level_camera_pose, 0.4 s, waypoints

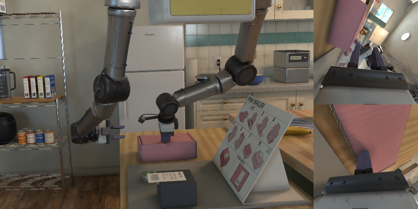R 25 415 1555, -4 90 42, -10 -43 90, 0. L -163 385 1567, 92 11 38, -2 -95 32, 30. Base. Camera 506, -1 17 99, 100 3 0
R506604639496590542490457590000 L459596642592511538498405532030 B500500500

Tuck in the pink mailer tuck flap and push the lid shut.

R506605639496591542490458590000
